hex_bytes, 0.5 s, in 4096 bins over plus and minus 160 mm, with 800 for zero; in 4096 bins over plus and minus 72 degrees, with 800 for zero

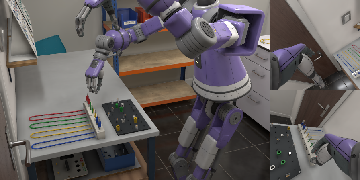R -184 672 1346, -1 100 0, -49 0 -87, 16, tips 14 31 125, 24 62 125, 6 62 124, -10 42 59. L -113 277 968, 0 100 0, 94 0 35, 96, tips 15 12 123, 21 -106 124, 4 -106 125, -13 -107 122. Base. Camera 773, 0 45 89, 100 1 0

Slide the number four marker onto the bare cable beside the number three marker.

C0B578975802805515D608008008008008008008007FB80C8017F1836800800800800800800000800800800800800800800800800800800800800800800
